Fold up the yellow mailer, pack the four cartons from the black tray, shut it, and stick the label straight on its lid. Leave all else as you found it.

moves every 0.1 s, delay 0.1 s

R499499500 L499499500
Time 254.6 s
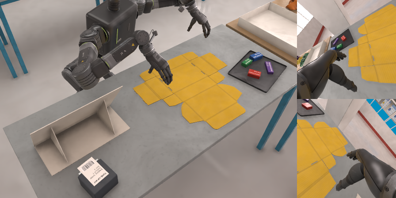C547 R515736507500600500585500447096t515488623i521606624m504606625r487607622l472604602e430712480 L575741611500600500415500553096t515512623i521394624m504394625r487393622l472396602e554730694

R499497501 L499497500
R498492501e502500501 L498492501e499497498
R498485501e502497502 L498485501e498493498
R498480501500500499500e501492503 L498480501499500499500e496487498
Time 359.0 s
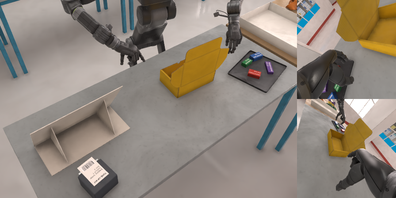C547 R480733531518598500598482500071t515488623i516606624m506544574r490540567l479539560e399680587 L618748582500600500494500600057t515488624i523415625m506416625r490460566l479461560e644700681

L535500503500481500500
L535500503500480500500
L535500503500480499500
L535501503500481499500
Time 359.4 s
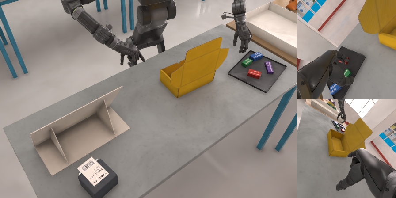C547 R480733531518598500598482500071t515488623i516606624m506544574r490540567l479539560e399680587 L634748584500600500463500593055t515488624i523418625m506418625r490460567l479461560e644699684

L535501503500481500500
L533505503500482500500
L525520502500486500500e498506496
L516533501500491499500
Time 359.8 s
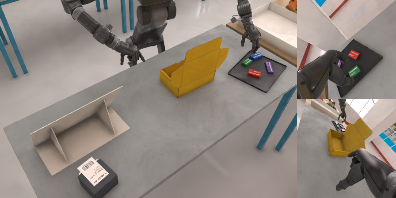C547 R480733531518598500598482500071t515488623i516606624m506544574r490540567l479539560e399680587 L646749584499600500442500581055t515488624i523418625m506418625r490460567l479461560e643700683

L507526501500495499500
hold
hold
hold
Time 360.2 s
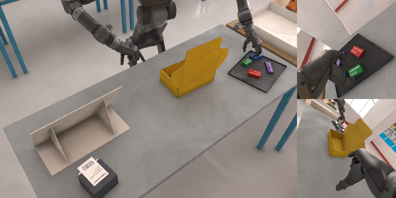C547 R480733531518598500598482500071t515488623i516606624m506544574r490540567l479539560e399681587 L653759585500600500432500574055t515488624i523418625m506418625r490460567l479461560e642703682

hold
L500500500
L500500499
hold
hold
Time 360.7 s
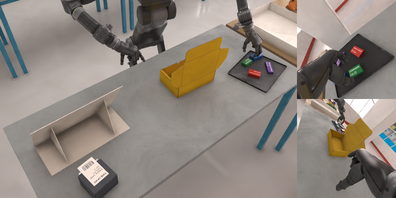C547 R480733531518598500598482500071t515488623i516606624m506544574r490540567l479539560e399681587 L652759585500600500432500574055t515488624i523418625m506418625r490460567l479461560e642703682

hold
L500515499m500501500
L501529497
L500533498
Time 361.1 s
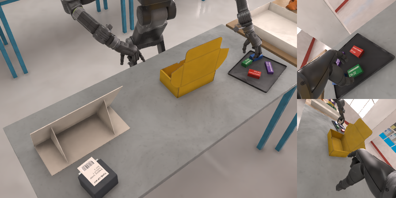C547 R480733531518598500598482500071t515488623i516606624m506544574r490540567l479539560e399681587 L652763584500600500432500574055t515488624i523418625m506418625r490460567l479461560e642704681

L501527499t500499500
L501522500
L500520501
L500512501
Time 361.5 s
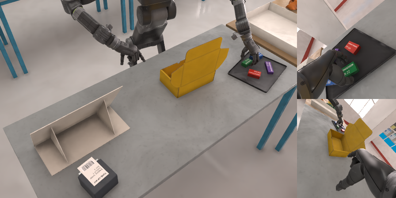C547 R480733531518598500598482500071t515488623i516606624m506544574r490540567l479539560e399681587 L653774583500600500432500574054t515488624i523418625m506419625r490460567l479461560e639710679

hold
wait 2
Lt500495500i500505500m500505500
hold
Li500505500m500505500
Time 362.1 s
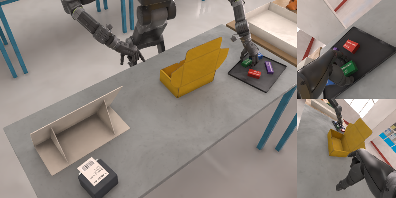C547 R480733531518598500598482500071t515488623i516606624m506544574r490540567l479539560e399681587 L653776583500600500432500574052t515487625i523419625m506420625r490460567l479461560e638711679

Lt500496500i500505500m500505500
Lt500496500i500505500m500505500
Lt500496500i500505500m500505500
Lt500496500i500505500m500505500
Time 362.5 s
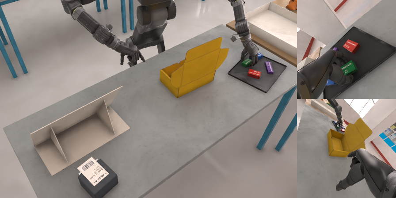C547 R480733531518598500598482500071t515488623i516606624m506544574r490540567l479539560e399681587 L653776583500600500432500574041t515482625i523426625m506426625r490460567l479461560e638711679

Lt500496500i500505500m500505500
Lt499495500i500505500m500505500
Lt500498500i500501500m500501500
Lt500491498i500503499m500503499r500500498l500500499
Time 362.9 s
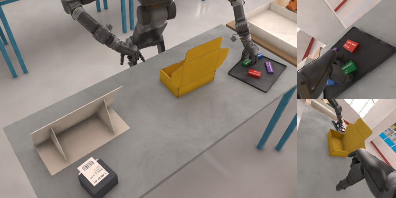C547 R480733531518598500598482500071t515488623i516606624m506544574r490540567l479539560e399681587 L653776583500600500432500574032t515479625i524432626m506432626r490460567l479461560e638711679

Lt501485496i499506498m500506497r500500497l500500497
Lt501482495i499508498m500508497r500500497
Lr500500497l501500497
Lt501482496i499509498m500509497r500500497
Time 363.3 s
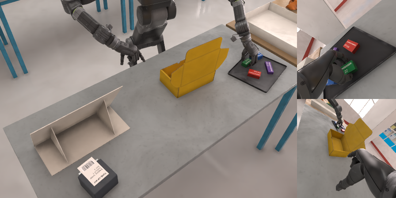C547 R480733531518598500598482500071t515488623i516606624m506544574r490540567l479539560e399681587 L653776583500600500432500574030t515477624i523432625m506431625r490460563l479461557e638711679

Lt501483496r500500497l500500498
Lr500500497l500500498
hold
Lr500499497l500499498
L500496501
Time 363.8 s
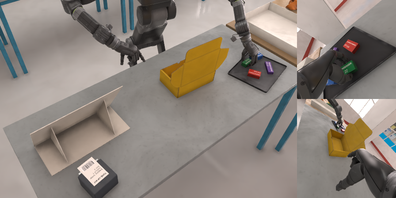C547 R480733531518598500598482500071t515488623i516606624m506544574r490540567l479539560e399681587 L653776583500600500432500574030t515477624i523432625m506431625r490460560l479461554e638711679

L500480501
L500462500r499499499l500499498
L500449500e512477504
L497447501500501500500
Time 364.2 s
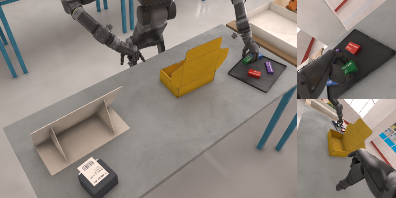C547 R480733531518598500598482500071t515488623i516606624m506544574r490540567l479539560e399681587 L653769583500600500432500574030t515477624i523432625m506432625r490459557l479459552e640708680

L485453500500502500500r500499499l500499499
L469464499499503500500
L455479497499504500500
L448490497499504500500
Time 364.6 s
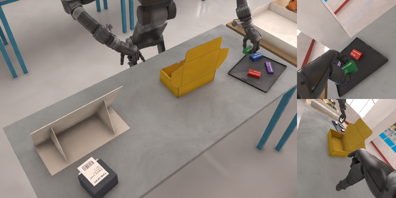C547 R480733531518598500598482500071t515488623i516606624m506544574r490540567l479539560e399680587 L646751583501600499434501575030t515477624i523432625m506432625r490458556l478458551e643702681

L444498497499505500500
L446499497499505499500
L445499497499505499500
L444498495499504500500e488518475
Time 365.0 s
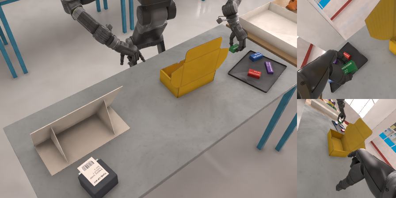C547 R480733531518598500598482500071t515488623i516606624m506544574r490540567l479539560e399680587 L625748582502600497439503579030t515477624i523432625m507432625r490458556l478458551e640707676

L445498490499505500500
L449498484499505499500
L450500479499505500500
L451500475499505500500
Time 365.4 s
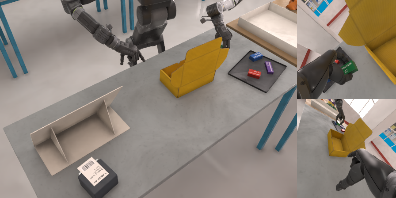C547 R480733531518598500598482500071t515488623i516606624m506544574r490540567l479539560e399681587 L602748578502600495445505583030t515477624i523432625m507432625r490458556l478458551e634715664

L454499472499505499500e473512457
L456499470499504499500e472508457
L459500466499504500500t502483496r500499500e471505459
L461501462499505500500e469503460
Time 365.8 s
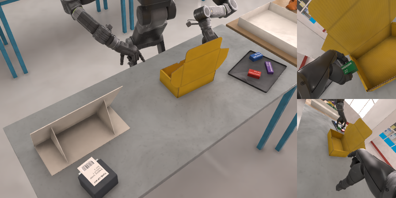C547 R480733531518598500598482500071t515488623i516606624m506544574r490540567l479539560e399680587 L582748567503600494450507586030t515477624i523432625m507432625r490458556l478458551e622721647

L463501460498505499500e469499462
L464501460498505499500
L464501461498505499500
L465504462498505500500
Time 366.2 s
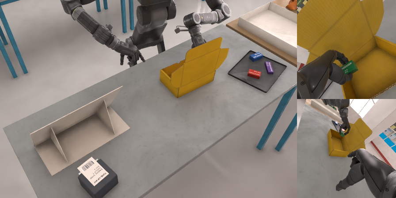C547 R480733531518598500598482500071t515488623i516606624m506544574r490540567l479539560e399680587 L566748551504600493456508590030t516477624i523432625m506432625r490457556l478458550e609721631

L473516471498504500500
L482530481
L492541492e487509501
L498544498
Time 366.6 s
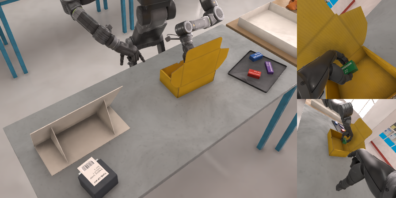C547 R479733531518598500598482500071t515488623i516606624m506544574r490540567l479539560e399680587 L554755538504600491461510592030t516477624i523432625m507432625r490457556l478458550e597721623

L502540501
L502531502
L501523502
L500518502
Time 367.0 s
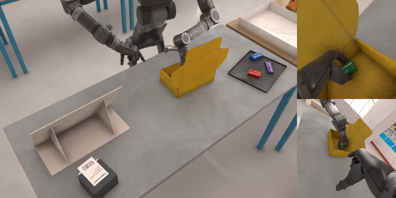C547 R480733531518598500598482500071t515488623i516606624m506544574r490540567l479539560e399681587 L554771537504599491461510592030t516477624i523432625m507432625r490457556l478458550e594725626

L500511501
hold
hold
L501499502t501487497i500507498m499507498
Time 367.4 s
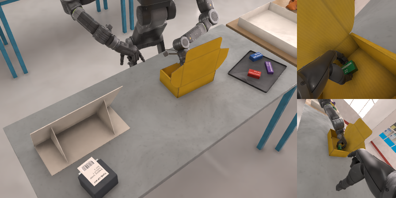C547 R480733531518598500598482500071t515488623i516606624m506544574r490540567l479539560e399681587 L553776537504599490461510592030t516477624i523432625m506432625r490457556l478458550e592727627

L501499501t500496499i500502499m500502499
L501499501t500501500i500499500m500499500
L501495501t500501500m500499500
L501479501t500501500i500498500m500498500
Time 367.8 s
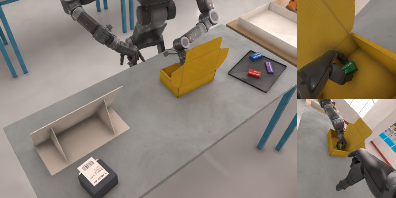C547 R480733531518598500598482500071t515488623i516606624m506544574r490540567l479539560e399681587 L553776537504599491461510592033t516478624i524431625m506430625r490457556l478458550e592727627

L501461501t500502500i500498500m500498500e509488492
L500449501t500505500i500494500m500494500r500501501l500501501e510484489
L503448503t500506500i500493500m500493500r500502504l501503503e510484489
L511455512t499504500r500501503l500501504
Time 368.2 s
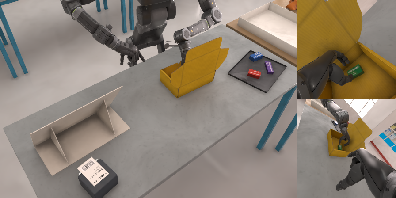C547 R480733531518598500598482500071t515488623i516606624m506544574r490540567l479539560e399680587 L554763537504599490461511591038t516481624i524428625m506427625r490457556l478458551e595723624

L521465524r500501506l501502504
L530479534501499500500r500501505l501501505
L536491540r500501505
L538498542502499501500r500500502l500499503e536502535
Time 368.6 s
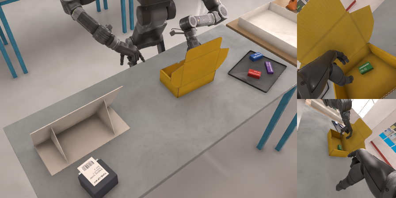C547 R480733531518598500598482500071t515488623i516606624m506544574r490540567l479539560e399681587 L563748547504599491460510591048t515485624i524422625m506422625r490460564l479461557e605721628

L537499542502499501500r500500502l500500501e535499536
L538498541l500500501e534496539
L539499540502499500500e532494542
L542499536502499500500e531490543
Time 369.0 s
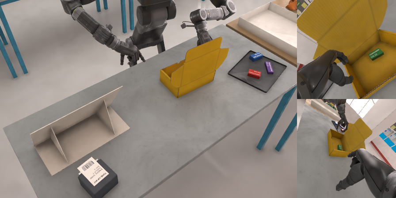C547 R480733531518598500598482500071t515488623i516606624m506544574r490540567l479539560e399681587 L578748563503600492459509591048t515485624i524422625m506422625r490460566l479461559e620721643

L546499533502499501500e530486544
L548499530501499501500e529483545
L549499527501499501500e527479545
L550500525501499501500e523476543
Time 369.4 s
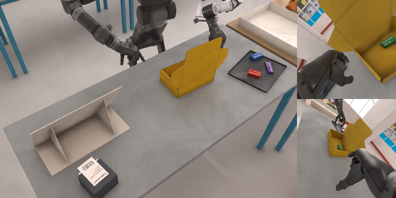C547 R480733531518598500598482500071t515488623i516606624m506544574r490540567l479539560e399680587 L597748576502600494458506590048t515485624i524422625m506422625r490460566l479461559e633716661

L551500522501498500500e520473541
L552500519501499500500
L553500517502499501500
L553501516
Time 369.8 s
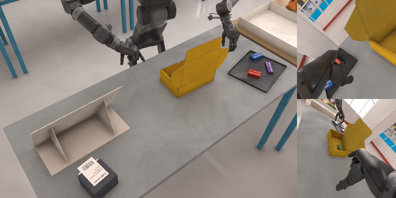C547 R480733531518598500598482500071t515488623i516606624m506544574r490540567l479539560e399680587 L618748584502600496457505590048t515485624i524422625m506422625r490460566l479461559e641705678

L554500516501499500500
L554500516501499500500
L553500516501498501500
L553501516
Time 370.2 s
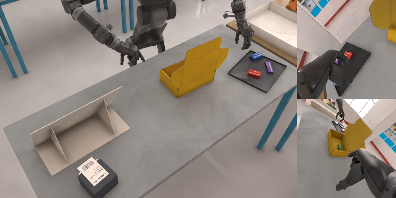C547 R480733531518598500598482500071t515488623i516606624m506544574r490540567l479539560e399680587 L640748590501600498455502589048t515485624i524422625m506422625r490460566l479461559e645694690

L552501515501499500500
L553502515501499500500
L550505514501499500500
L537519511
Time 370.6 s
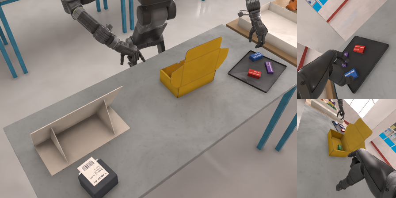C547 R480733531518598500598482500071t515488623i516606624m506544574r490540567l479539560e399680587 L662749596500600499454501589048t515485624i524422625m506422625r490460566l479461559e646687695

L523532507500499500500
L509527504
hold
hold
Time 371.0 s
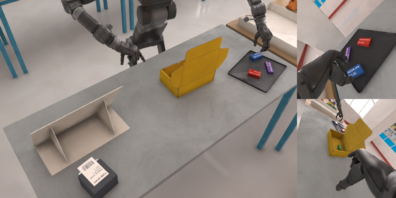C547 R480733531518598500598482500071t515488623i516606624m506544574r490540567l479539560e399681587 L670759599499600500453500588048t515485624i524422625m506422625r490460566l479461559e646690695

hold
L499499500
L500502500t500502500i500497500m500497500
L500516499t500506500i500493500m500493500
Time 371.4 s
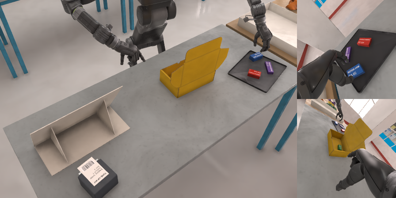C547 R480733531518598500598482500071t515488623i516606624m506544574r490540567l479539560e399680587 L670759599500600500453500588048t515485624i524422625m506422625r490460566l479461559e645690695

L501529499500499500500
L500532499
L501526499e498511492
L500522500
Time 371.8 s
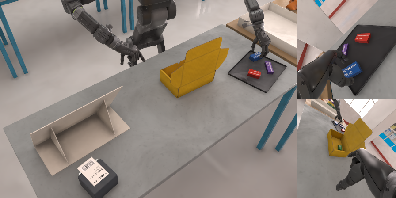C547 R480733531518598500598482500071t515488623i516606624m506544574r490540567l479539560e399680587 L670770598500600500452500588060t515490624i524415625m506415625r490460566l479461559e644695693

L500519500
L499513501
hold
hold
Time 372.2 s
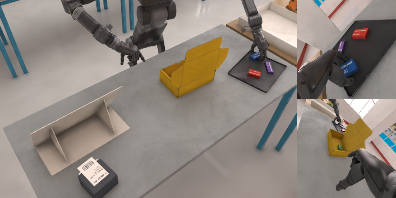C547 R480733531518598500598482500071t515488623i516606624m506544574r490540567l479539560e399681587 L671776598500600500452500588060t515491624i524415625m506415625r490460566l479461559e644698691

L500499500
hold
Lt500493500i500505500m500505500
hold
Li500505500m500505500
Lt500496500i500505500m500505500
Lt500497500i500505500m500505500
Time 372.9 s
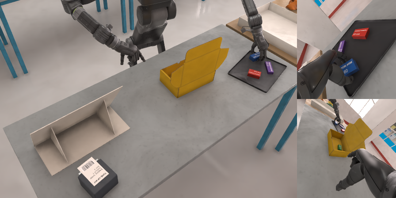C547 R480733531518598500598482500071t515488623i516606624m506544574r490540567l479539560e399681587 L671776598500600500452500588050t515485624i524420625m506420625r490460566l479461559e644698691

Lt500497500i500505500m500505500
Lt500496500i500505500m500505500
Lt500496500i500505500m500505500
Lt500496500i500505500m500505500
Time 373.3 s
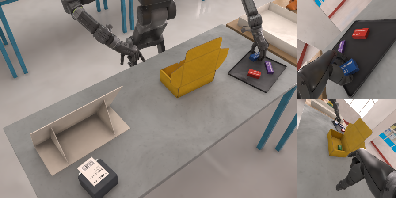C547 R480733531518598500598482500071t515488623i516606624m506544574r490540567l479539560e399681587 L671776598500600499452500588039t515481624i524427625m506426625r490460566l479461559e643698691

Lt500497500i500501500m500501500
Lt501490498i499503499m500503498r500500498l500500499
Lt501484496i499506498m500506497r500500497l501500497
Lt501483496i499508498m500508497r500500497
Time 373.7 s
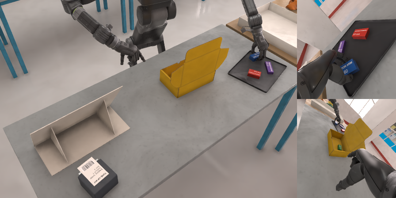C547 R480733531518598500598482500071t515488623i516606624m506544574r490540567l479539560e399681587 L671776598500600499452500588036t515479624i524428625m506428625r490460565l479461559e643698691

Lt501483496i499510498m500509497r500500497l501499497
Lm499509498r500500497
Lr500500497l500500498
Lr500500497l500500498
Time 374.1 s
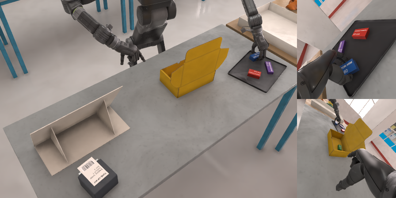C547 R480733531518598500598482500071t515488623i516606624m506544574r490540567l479539560e399681587 L671776598500600500452500588035t515478624i524429625m507428625r490460562l479460555e644698691

L500496500
L500480500i499509498r500499497l500499498
L500462500
L500449500
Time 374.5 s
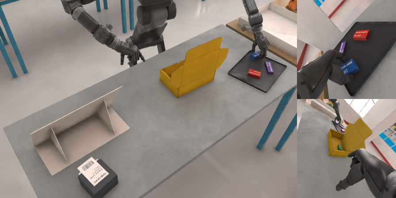C547 R480733531518598500598482500071t515488623i516606624m506544574r490540567l479539560e399681587 L671771598500600499452501588035t515478624i523429625m506429625r490459558l479460553e644697691

L497446500r499499499l500499499
L484453496
L469465492501501501500
L457481488r500499499
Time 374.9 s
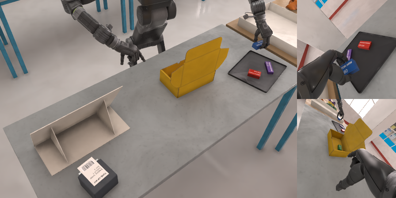C547 R480733531518598500598482500071t515488623i516606624m506544574r490540567l479539560e399681587 L668753598500600499452501588035t515478624i523429625m506429625r490458557l478459552e646688695

L451491485501501500500
L446498484501501500500
L445499484501501501500
L447498485501502501500e497519479
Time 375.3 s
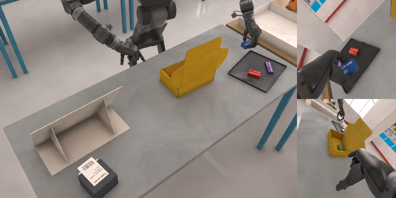C547 R480733531518598500598482500071t515488623i516606624m506544574r490540567l479539560e399681587 L646748592500600501453499588035t515478624i523429625m506429625r490458556l478459551e646691692

L446498485e496519475
L446498485
L447499485501501501500
L447499484
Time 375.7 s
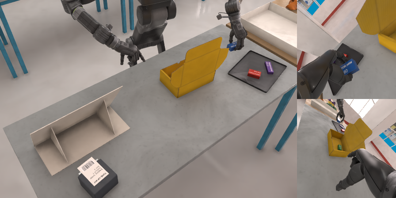C547 R480733531518598500598482500071t515488623i516606624m506544574r490540567l479539560e399680587 L627748586499600501455498589035t515478624i523429625m506429625r490458556l478459551e644699682

L447498483501502501500
L448499480
L451499477501501500500e480520454
L451500475501501500500e477518451
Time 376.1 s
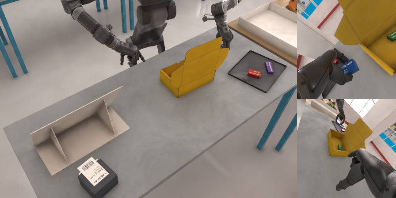C547 R480733531518598500598482500071t515488623i516606624m506544574r490540567l479539560e399680587 L602748578498600503457497590035t515478624i523429625m506429625r490458556l478459551e638710667

L451499474501502500500e474515452
L452500474e470513455
L453499473500501501500e468510456
L453500473500501501500e466508458
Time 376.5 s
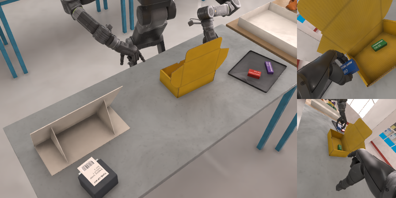C547 R480733531518598500598482500071t515488623i516606624m506544574r490540567l479539560e399680587 L582748567499600504458495591035t515478624i523429625m506429625r490458556l478459551e627716647

L453501474501501501500t500484496r500499500e464505460
L453500474
L453500473500501500500
L453501473500502500500
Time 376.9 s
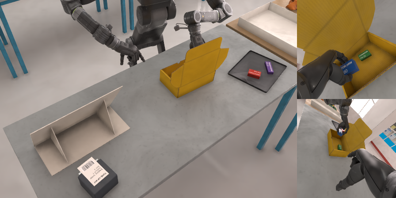C547 R480733531518598500598482500071t515488623i516606624m506544574r490540567l479539560e399680587 L562748556498600506459494591035t514478624i523429625m506429625r490457556l478459551e611719631

L455504474
L465516480500501501500
L477530487e477505493
L489541495e487510503
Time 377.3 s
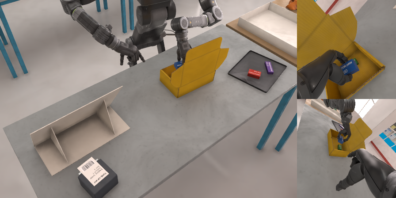C547 R479733531518598500598482500071t515488623i516606624m506544574r490540567l479539560e399680587 L545753546498600507461493592035t514479624i523429625m506429625r490457556l478459551e595719620

L498543500e493512508
L501539502
L502531502
L500524502
